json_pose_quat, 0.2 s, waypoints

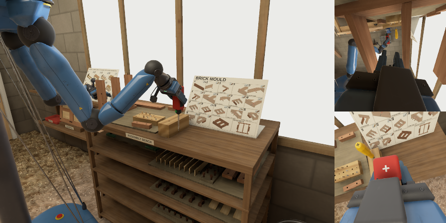R 583 -407 200, 70 6 -71, 8 -100 0, 46. L 523 216 135, 17 -98 -11, 94 13 30, 23. Base. Camera -122 -1107 455, 63 71 -30, 74 -67 -3
{"right": {"position": [0.583, -0.407, 0.200], "rotation": [0.016, -0.924, -0.035, -0.381], "gripper": 0.046}, "left": {"position": [0.523, 0.216, 0.135], "rotation": [0.572, 0.561, 0.489, -0.345], "gripper": 0.023}, "base": [0.000, 0.000, 0.000]}

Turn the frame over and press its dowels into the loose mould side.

{"right": {"position": [0.583, -0.406, 0.201], "rotation": [0.015, -0.924, -0.035, -0.382], "gripper": 0.037}, "left": {"position": [0.546, 0.240, 0.126], "rotation": [0.566, 0.468, 0.544, -0.407], "gripper": 0.050}}
